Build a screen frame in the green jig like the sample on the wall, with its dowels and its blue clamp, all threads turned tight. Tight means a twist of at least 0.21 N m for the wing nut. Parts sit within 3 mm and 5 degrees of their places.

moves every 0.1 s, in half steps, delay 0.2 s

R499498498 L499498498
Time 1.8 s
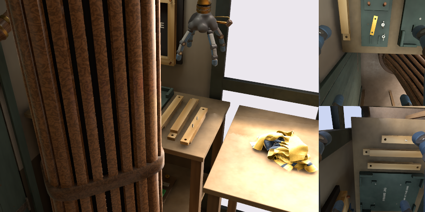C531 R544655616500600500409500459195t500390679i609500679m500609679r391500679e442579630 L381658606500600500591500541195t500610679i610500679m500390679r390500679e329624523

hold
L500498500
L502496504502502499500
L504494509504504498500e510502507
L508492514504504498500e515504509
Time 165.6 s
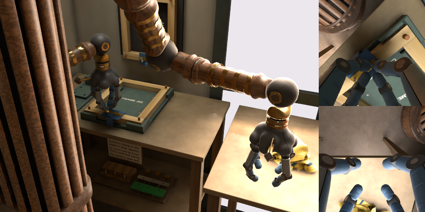C531 R580688459500600500463500593065t500458679i542500679m500542679r458500679e500618526 L441702584500600500408500539016t500518679i516500677m499482679r482496679e359640521

L495520504502542499500i506500505r500505500
L496520506504542498500i507502505
L497520503504542498500i508503506r499503500
L497520503504542498500i508505506
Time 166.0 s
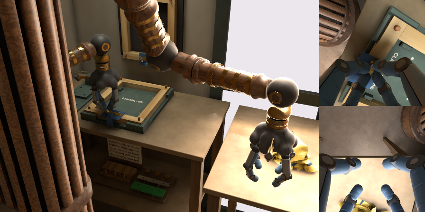C531 R580688459500600500463500593065t500458679i542500679m500542679r458500679e500618526 L441702584500600499425501566016t500518679i515497676m499482679r483498679e359640521

L497518503504542498500i509506507
L497518503504542498500i510507507
L497504499502542499500i500502500
L497498497502540499500i496499497e492498510
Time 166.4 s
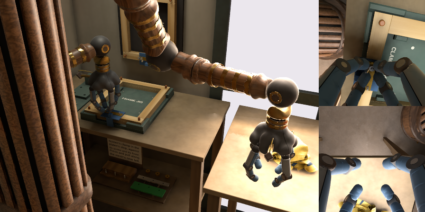C531 R580688460500600500463500593065t500458679i542500679m500542679r458500679e500618526 L441705585501600500449501586016t500518679i522501682m499482679r482500679e358640522

L498498496502540499500i495499496m502500499
L499498498502542499500
L500500500500540500500i499499499m504500499
L499500498500526500500
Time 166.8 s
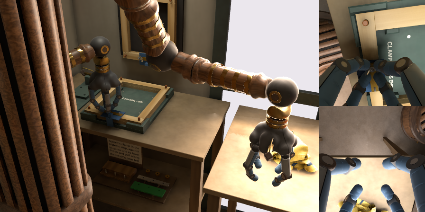C531 R580687459500600500463500593065t500458679i542500679m500542679r458500679e500618526 L441705585501600500478500597017t500519679i518501679m498482679r482500679e356640523

Lm504501499
Lm504501500
Lt500498499
Lm504501500
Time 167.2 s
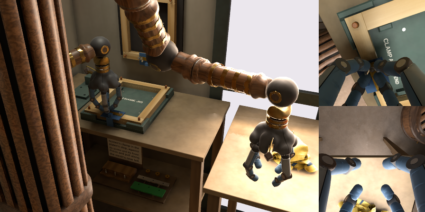C531 R580688459500600500463500593065t500458679i542500679m500542679r458500679e500618526 L441705585501600500493500600017t500519679i518500679m499482678r482500679e355640524

L499500498500512500500
L499500498500528500500
L497500499500534500500t500497499m504501500
L497500499500534500500
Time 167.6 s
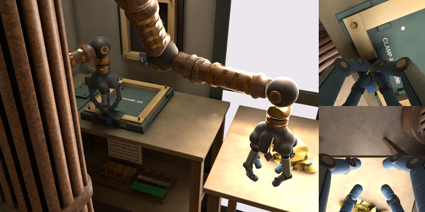C531 R580688459500600500463500593065t500458679i542500679m500542679r458500679e500618526 L441705585501600500499500600017t500519679i518500679m499482679r482500679e355640524

L499500498500534500500
L499500498500536500500
L499500498500536500500
L499500498500532500500m505502499
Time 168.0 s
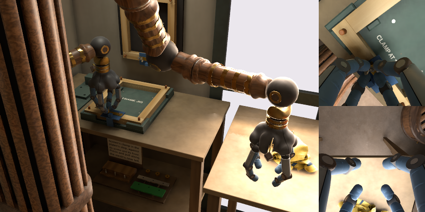C531 R580688459500600500463500593065t500458679i542500679m500542679r458500679e500618526 L441705585500600500525500597017t500518679i518500679m499482679r482500679e355640525

L499500498500520500500t500497498
hold
L497500499499502498500
Lm505503498
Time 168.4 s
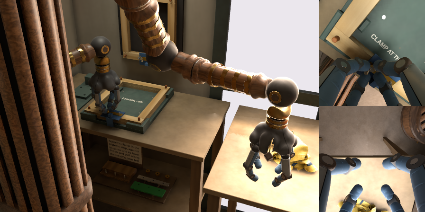C531 R580688459500600500463500593065t500458679i542500679m500542679r458500679e500618526 L441705585500600500543500590017t500518679i518500679m499481679r482500679e355640525

hold
L499498498502498499500t500496498m506503498
L499498498502476499500
L499496498500452500500
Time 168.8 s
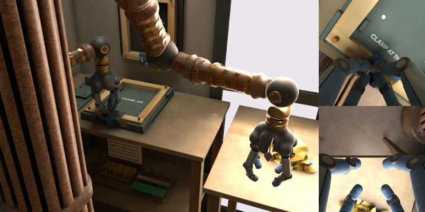C531 R580688459500600500463500593065t500458679i542500679m500542679r458500679e500618526 L441705585501600500543500590017t500518679i518500679m499482679r482500679e355640525

L497478499500462500500
L497458499500482500500t500498499
L497466499500460500500t500499500m501502499
L497488499500424500500t500502501m497499501
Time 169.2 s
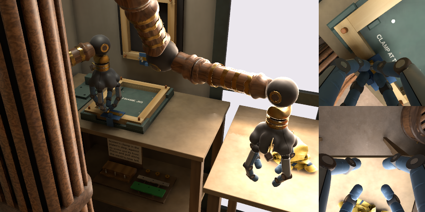C531 R580688459500600500463500593065t500458679i542500679m500542679r458500679e500618526 L441702585501600500519499598012t500515677i518500679m504483678r482500679e355640524

L497500499498406501500t500503501m496498501
L497500499498404501500m496498501
L499500498500404500500
L499500498500402500500e505500498
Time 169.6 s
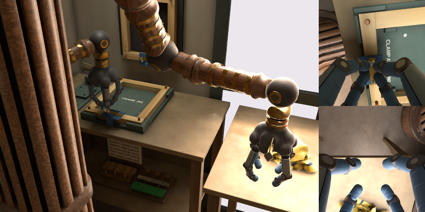C531 R580688459500600500463500593065t500458679i542500679m500542679r458500679e500618526 L441699585501600500463500593015t500517678i518500679m502483678r482500679e357640523

R497498499 L497498499500402500500
L497498499499402498500
L498500501499402498500
L497500499500404500500
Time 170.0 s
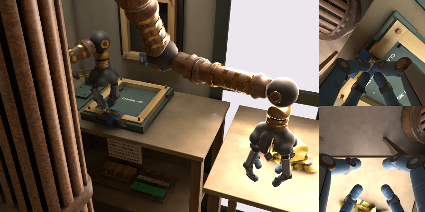C531 R580688459500600500463500593065t500458679i542500679m500542679r458500679e500618526 L441699585500600501410500543016t500518678i518500679m500482679r482500679e358640521

L499500498500404500500
L499498498499402498500
L497498499497402499500
L497500499498404501500
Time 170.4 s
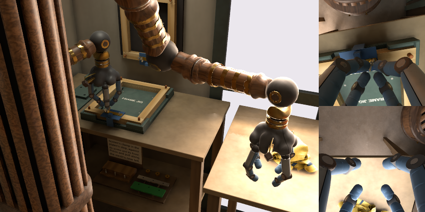C531 R580688459500600500463500593065t500458679i542500679m500542679r458500679e500618526 L441699585500600501408501461016t500518678i518500679m500482679r482500679e360640519

L497500499500404500500
L497500499500402500500
L497504499500412500500
L497524499500448500500
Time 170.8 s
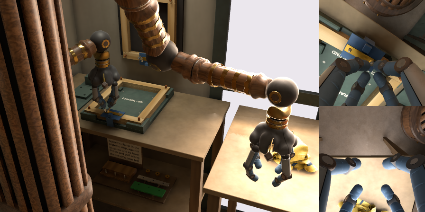C531 R580688459500600500463500593065t500458679i542500679m500542679r458500679e500618526 L441699585500600500450500413016t500518678i518500679m500482679r482500679e361640518

L497538499499486498500
L497528499499514498500
L498508501502530499500e494500507
L499500498502536499500
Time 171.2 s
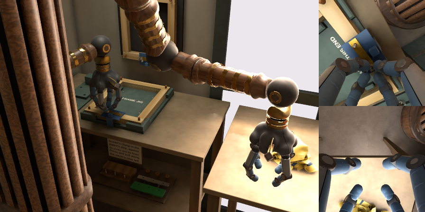C531 R580688459500600500463500593065t500458679i542500679m500542679r458500679e500618526 L441705585500600500476500403016t500518678i518500679m500482679r482500679e362641517

L499498498500538500500
L497498499500536500500m501501500
L497500499500534500500t500499500m502501500
L496500500500536500500t500498500m504502499
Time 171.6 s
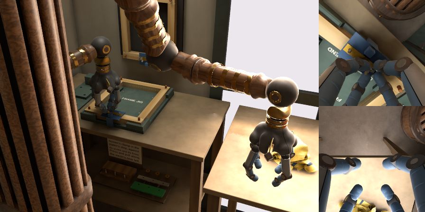C531 R580688459500600500463500593065t500458679i542500679m500542679r458500679e500618526 L441705585500600500453500411018t500519679i518500679m498481679r482500679e361640518

L496500500500536500500m506503499
L496500500500536500500t500497499
L496500502500532500500m507503499
L496500502502520499500t500497499m508504498
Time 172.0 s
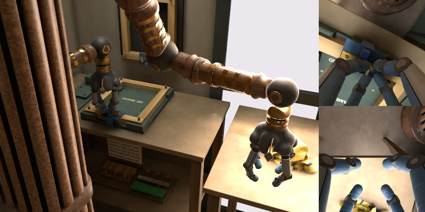C531 R580688459500600500463500593065t500458679i542500679m500542679r458500679e500618526 L441705585500600500432500427019t500519680i518500679m495480680r482500679e361640518

Lm509504498
Lt500496498m510505498
L498500501500500500500m511505498
L498500501500504500500t500495497
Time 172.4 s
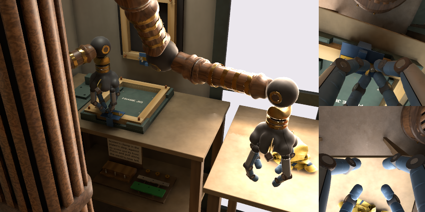C531 R580688459500600500463500593065t500458679i542500679m500542679r458500679e500618526 L441705585500600501423501436019t500519680i518500679m496480680r482500679e360640518

L498500501500516500500t500495498m511506497
L498500501500528500500m512506497
L497500499500534500500t500495498
L497500499500536500500m511506496
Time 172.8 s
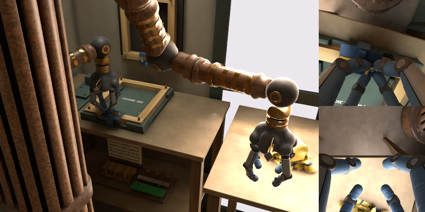C531 R580688459500600500463500593065t500458679i542500679m500542679r458500679e500618526 L441705585500600500419500442019t500519680i518500679m498481680r482500679e360640519

L499500498500536500500t500494497
L500500500502536499500
L498502501502536499500m513508496
L499502503500534500500t500493496m515509496
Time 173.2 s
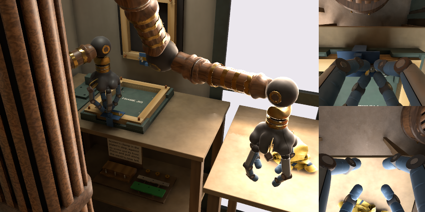C531 R580688459500600500463500593065t500458679i542500679m500542679r458500679e500618526 L441705585500600500407500464020t500520680i518500679m496480680r482500679e360640519

L500500500500520500500t500493496m514509495
hold
hold
Lt500491495m515510494
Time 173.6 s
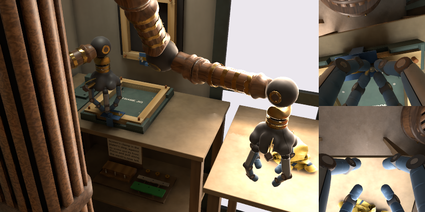C531 R580688459500600500463500593065t500458679i542500679m500542679r458500679e500618526 L441705585500600501402500481020t500520680i518500679m498480680r482500679e360640519

L500500500499492498500
L500500500499472498500m516510494
L500500500500452500500t500490495
L499500498500440500500m514510494
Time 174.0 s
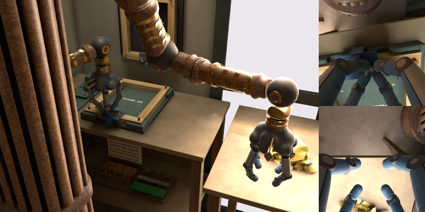C531 R580688459500600500463500593065t500458679i542500679m500542679r458500679e500618526 L441705585500600500403500475019t500519679i518500679m499481679r482500679e360640519

L498498496500448500500t500494496i502500500m511506495r498500500
L500498496500470500500
L501490497t500498497i502500500m508504496
L501480497501498497500t500499498m508503497
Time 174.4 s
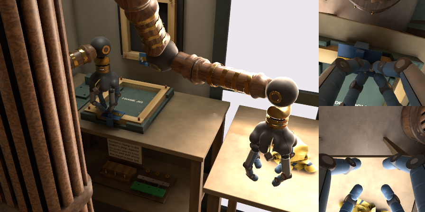C531 R580688460500600500463500593065t500458679i542500679m500542679r458500679e500618526 L440705585499600500420500440013t500516677i519500679m506483677r481500679e360640518

L492470501499494498500t500500499
L475464507495482498500t500499500m504502498
L452468520490466498500t500503502m492498502e495500502
L428480531484448499500t500504503m488496503e494500501
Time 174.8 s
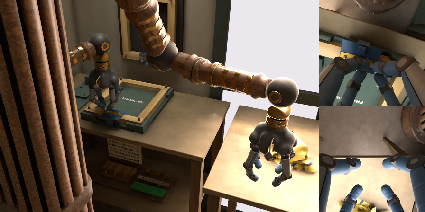C531 R580688459500600500463500593065t500458679i542500679m500542679r458500679e500618526 L439701586500600500424500435012t500516676i521500679m514485675r480500679e360640518

L414490537480434500500m489496503
L408496540481430502500m494497502
L408504540480430505500t500507500i506500500m497492501r494500500
L407512538477430508500t500512500i511500500m499487500r488500500
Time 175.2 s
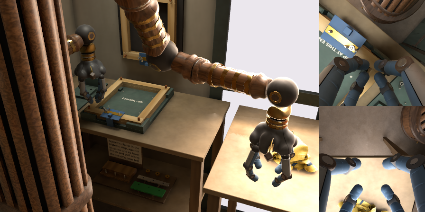C531 R580688459500600500463500593065t500458679i542500679m500542679r458500679e500618526 L424697592504599489457491410019t500520678i520500679m502481678r480500679e359640517

L411524536478434510500t500516500i516500500m500483500r483500500
L417538535481440511500t500512500i513500500
L434542528484454509500
L459530516490472507500
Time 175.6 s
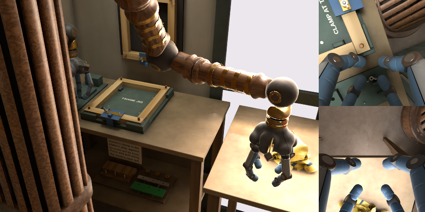C531 R580688459500600500463500593065t500458679i542500679m500542679r458500679e500618526 L404701600508596475508474404046t500533679i532500679m500468678r468500678e363641519

L481516506497486503500
hold
L498500496501500502500
hold
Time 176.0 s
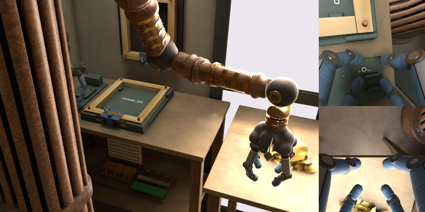C531 R580688460500600500463500593065t500458679i542500679m500542679r458500679e500618526 L397707604510595470528468409055t500537678i537500679m500463679r462500679e367641523

hold
L500500500
L501502502
L501514502
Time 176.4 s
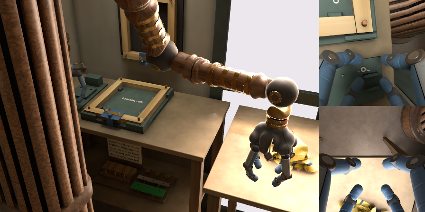C531 R580688459500600500463500593065t500458679i542500679m500542679r458500679e500618526 L397707603509595470528469409055t500537678i538500679m500463679r462500679e367641523

L500526500503500501500
L500530500
L499530498
L499520494500500500500
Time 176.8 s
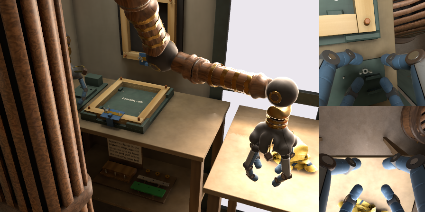C531 R580688460500600500463500593065t500458679i542500679m500542679r458500679e500618526 L397711604509595471528469409055t500537678i538500679m500462679r462500679e367641523

L500508491
L502502486
L503500479
L505498478
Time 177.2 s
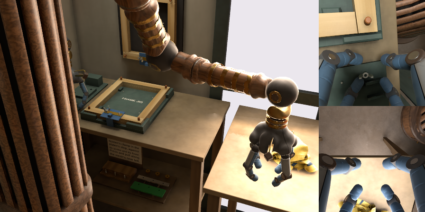C531 R580688460500600500463500593065t500458679i542500679m500542679r458500679e500618526 L397715603509595471528469409055t500537678i538500679m500462679r462500679e367641523

L506498480
L503500483
L501498488
L498490496
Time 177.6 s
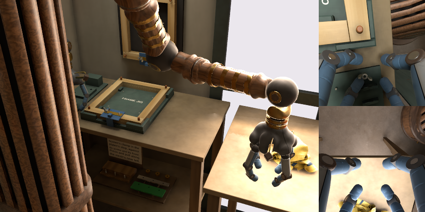C531 R580688459500600500463500593065t500458679i542500679m500542679r458500679e500618526 L399715598508595471528470409055t500537678i538500679m500463679r462500679e363641519

L497480503
L496474506503500501500
L496474506508500503500t500498500i498500500m500502500r502500500
L495482504518500505500t500493500i492500500m500508500r508500500
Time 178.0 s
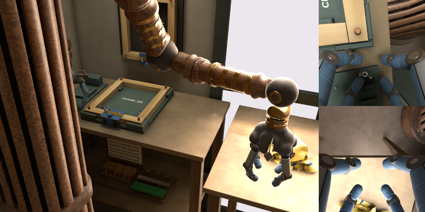C531 R580688459500600500463500593065t500458679i542500679m500542679r458500679e500618526 L399712598509595471528470409055t500537678i538500679m500463679r462500679e363641519

L495494502527500507500t500489500i488500500m500512500r511500500
L495498502531500510500t500489500i488500500m500512500r512500500e450492463
L496496502530500508500t500499500i498500499m500502499r502500499
L498498501522500505500t500496498i493500497m500507497r507500497
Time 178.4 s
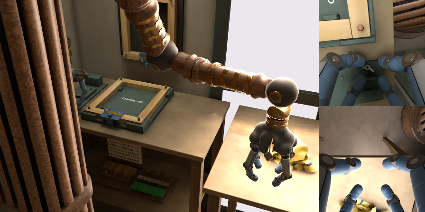C531 R580688460500600500463500593065t500458679i542500679m500542679r458500679e500618526 L398709600504599486529486405039t500529679i529500679m500471679r470500679e358640514

L497500499512500503500t500496500i496500500m500504500r504500500
Lt500497501i497500501m500503501r503500501
Lt500498501i498500501m500502501r502500501
Lt500499499i497500499m500503499r503500499
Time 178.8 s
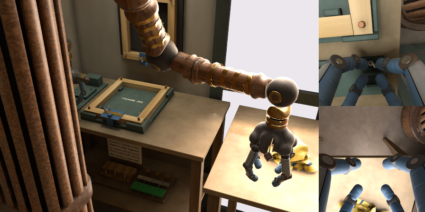C531 R580688459500600500463500593065t500458679i542500679m500542679r458500679e500618526 L397709601499600500530500404027t500524678i523500678m500477678r477500678e350638508

L499498498t500495497i492500496m500508496r508500496
Lt500499500i499500500m500501500r501500500
Lt500497499i496500498m500504498r504500498
L497500499500502500500t500496498i494500497m500506497r506500497
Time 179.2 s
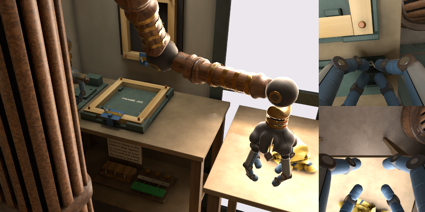C531 R580688460500600500463500593065t500458679i542500679m500542679r458500679e500618526 L397709601500600500529500404019t500520677i518500676m500482676r482500676e350638508

L498500501500506500500t500494497i492500496m500508496r508500496
L498500501500512500500
L498498501500520500500
L496500502500524500500t500506504i509500505m500491505r491500505
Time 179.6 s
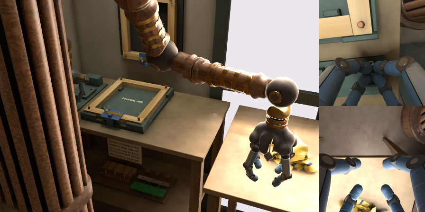C531 R580688459500600500463500593065t500458679i542500679m500542679r458500679e500618526 L397709601499600500525500403008t500516675i512500674m500487674r487500674e350638508

L496502502500524500500
L498508501500520500500
L497518499
L497526499
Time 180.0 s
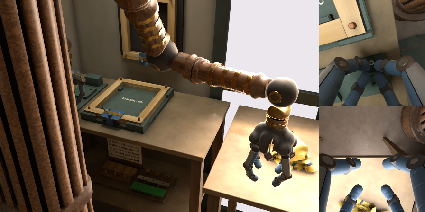C531 R580688459500600500463500593065t500458679i542500679m500542679r458500679e500618526 L397710602499600500508500400022t500521679i520500678m500480678r480500678e349638509

L497530499
L499526498t500495500i495500500m500505500r504500500
L499516498
L499506498502502499500t500495500i495500500m500505500r505500500
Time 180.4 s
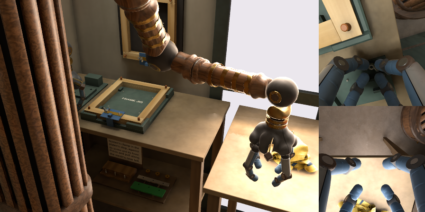C531 R580688459500600500463500593065t500458679i542500679m500542679r458500679e500618526 L397715602499600500507500400023t500521679i521500679m500479679r479500679e349638509

Lt500495500i495500500m500505500r505500500
Lt500495500i495500500m500505500r505500500
Lt500495500i494500500m500506500r505500500
Lt500498499i497500499m500503499r503500499
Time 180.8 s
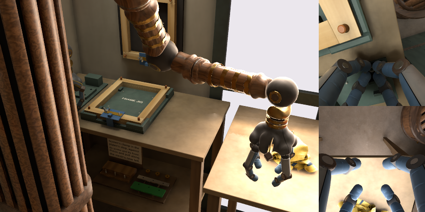C531 R580688459500600500463500593065t500458679i542500679m500542679r458500679e500618526 L397717602499600501506501400011t500515679i515500679m500484679r484500679e349638509

Lt500496497i493499496m500507496r507500496
Lt500493495i489499493m500511493r511501493
Lt500492495i488499492m501512492r512501493
Lr510501494
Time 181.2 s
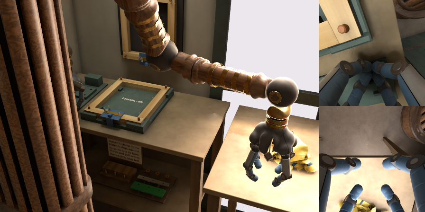C531 R580688459500600500463500593065t500458679i542500679m500542679r458500679e500618526 L397717602499600501506501400007t500513679i513501679m500487679r486499679e349638509

L499496498r510502494
L499488498i490498494m502510494
L499472498500498500500
L502448499500496500500
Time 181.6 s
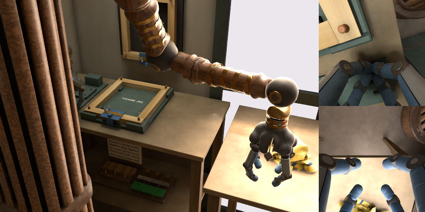C531 R580688459500600500463500593065t500458679i542500679m500542679r458500679e500618526 L397716602499600501506501400005t500512678i512501678m499488678r487499678e349638509

L518432492499480498500
L541426484499458498500
L557432476498440501500
L568446471498428501500
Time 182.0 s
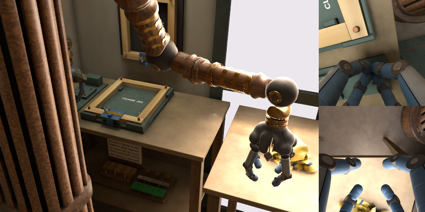C531 R580688460500600500463500593065t500458679i542500679m500542679r458500679e500618526 L400704600500600501517501402005t500512678i512501678m499488678r487499678e350638508

L574462470498422501500m503510494r510504494e529506515
L576480470500422500500
L574492470499422498500
L572498469499422498500
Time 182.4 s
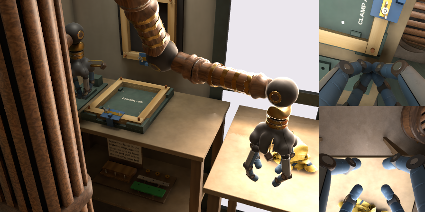C531 R580688459500600500463500593065t500458679i542500679m500542679r458500679e500618526 L415694594499600500566501425005t500512678i512501678m499488678r487499678e355639510

L572498469499424498500
L572500469499424498500
L572502469499422498500
L572506469499422498500
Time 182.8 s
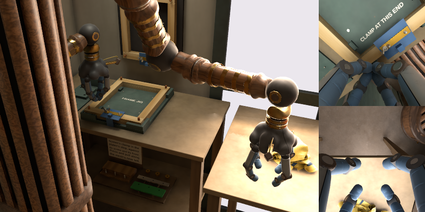C531 R580688459500600500463500593065t500458679i542500679m500542679r458500679e500618526 L432693588500600500597500475005t500512678i512501678m499488678r487499678e361640512

L572518469499424498500
L568532471499428498500i490497494r510505494
L546528479502450499500
L518512492502478499500
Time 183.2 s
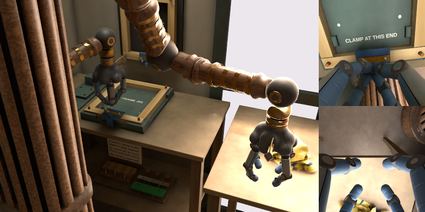C531 R580688459500600500463500593065t500458679i542500679m500542679r458500679e500618526 L448697581500600500595500532005t500512678i512501678m499488678r487500678e368641515

L503504497499492498500
L499504498499496498500m504509495
L499504498499496498500
L501504497499496498500e508500490
